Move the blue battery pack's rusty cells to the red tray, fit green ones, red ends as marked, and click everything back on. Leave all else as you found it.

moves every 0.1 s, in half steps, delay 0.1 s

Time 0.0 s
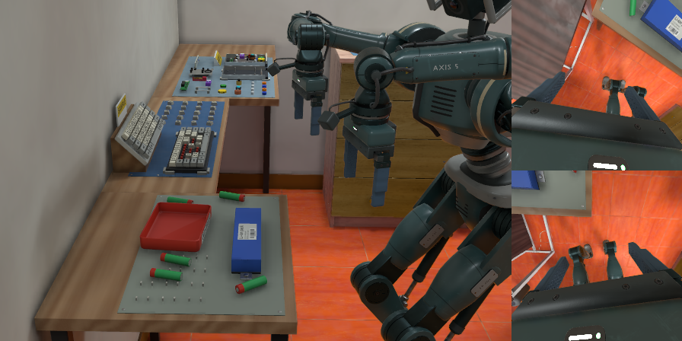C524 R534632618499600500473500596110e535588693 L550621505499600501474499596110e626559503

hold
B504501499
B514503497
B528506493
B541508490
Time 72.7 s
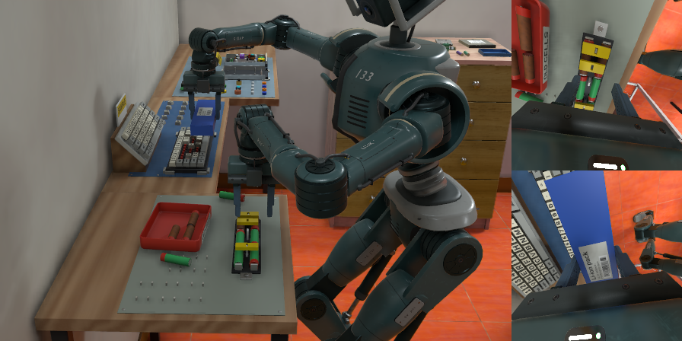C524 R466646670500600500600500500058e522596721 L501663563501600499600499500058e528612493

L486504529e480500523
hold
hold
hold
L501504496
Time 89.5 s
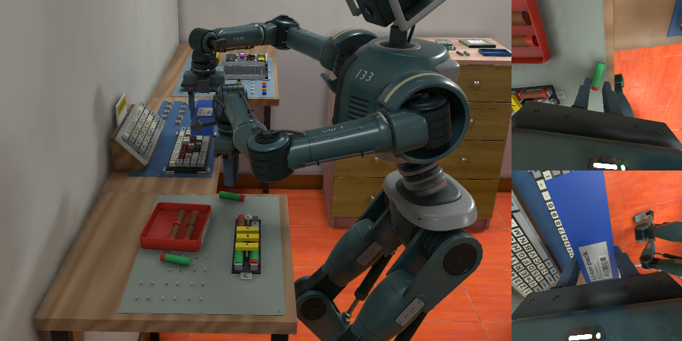C524 R466646670500600500600500500058e522596721 L488665605500600500532500595022e510617534

hold
L502512499500500500507
L504526501
L503534501
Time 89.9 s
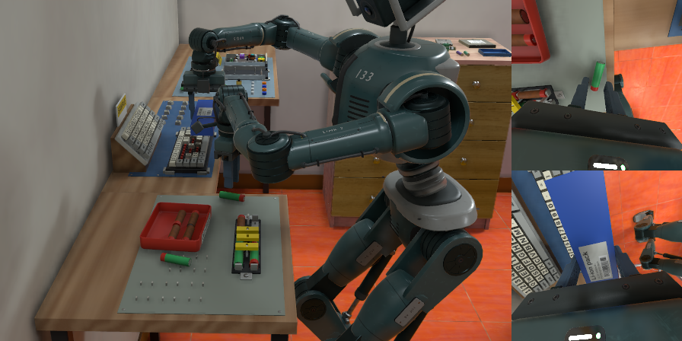C524 R466646670500600500600500500058e522596721 L489668605500600500532500595029e511618534

L501532502
L501528502
L500524500
L500516500
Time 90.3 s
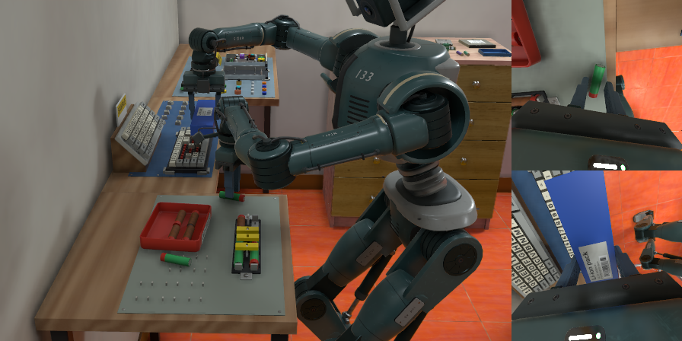C524 R466646670500600500600500500058e522596721 L489674605500600500532500595029e512621534

L500510500
hold
L500502500
hold
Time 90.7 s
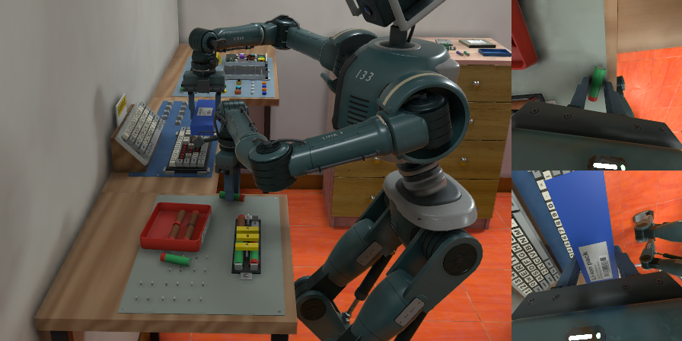C524 R466646670500600500600500500058e522596721 L489675605500600500532500595029e512622534

hold
L500500500500500500471
hold
hold
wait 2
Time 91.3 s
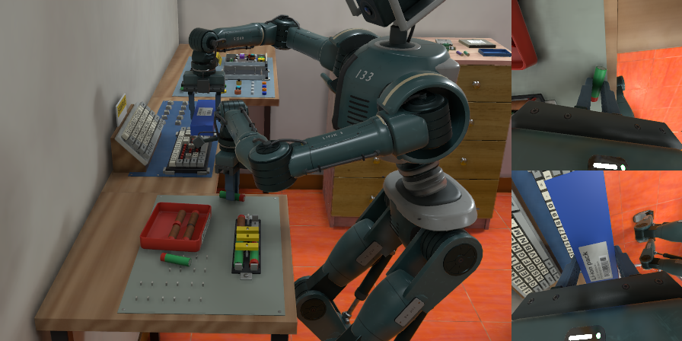C524 R466646670500600500600500500058e522596721 L489675605500600500532500595016e512622534

hold
L500492500
L500480500
L500466500
L500456500
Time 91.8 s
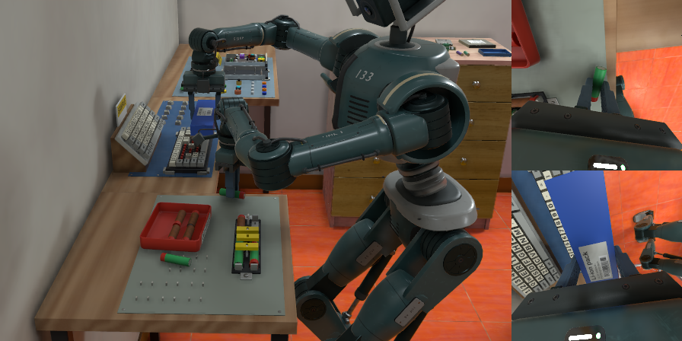C524 R466646670500600500600500500058e522596721 L489671605500600500532500595016e511620534

L504456486500512500500
L514462464500538500500e500470460
L523472438500562500500e508476437
L530486421497576499500
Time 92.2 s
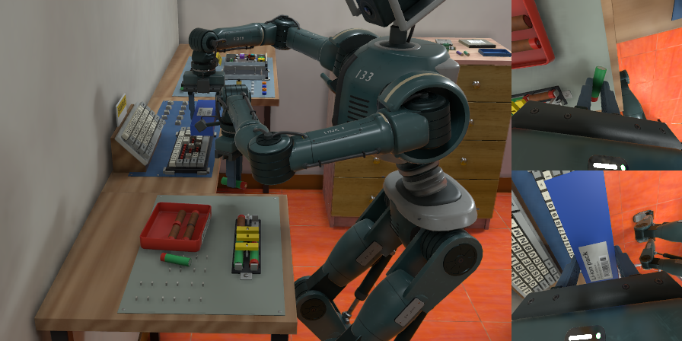C524 R466646670500600500600500500058e522596721 L492663598499600501555500583016e512615526

L535498411497580497500
L536506407499582496500
L533510410499580498500
L529510420499574498500
